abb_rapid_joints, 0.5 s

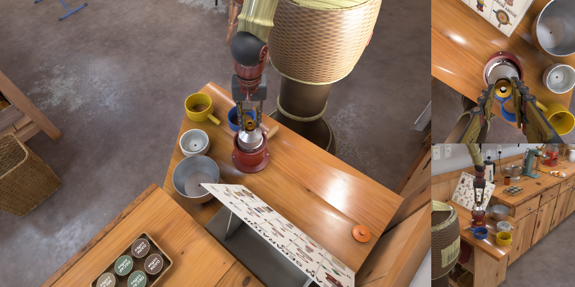R joints 96 26 37 86 0 31 150, -29 -565 218, 0 0 -100, -91 -41 0, 30. Torso joints 410. Base. Camera 209 -1047 921, -35 43 -83, 87 49 -11
MoveAbsJ [96.0,25.7,36.6,86.4,0.0,31.2,149.6], vmax, fine, tool0;
g_MoveTo 29.8;
Set_torso [409.9];
Set_base [0.0,0.0,0.0];

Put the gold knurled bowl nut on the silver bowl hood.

MoveAbsJ [96.0,25.6,36.6,86.4,0.1,31.2,166.9], vmax, fine, tool0;
g_MoveTo 20.1;
Set_base [0.1,0.0,0.0];
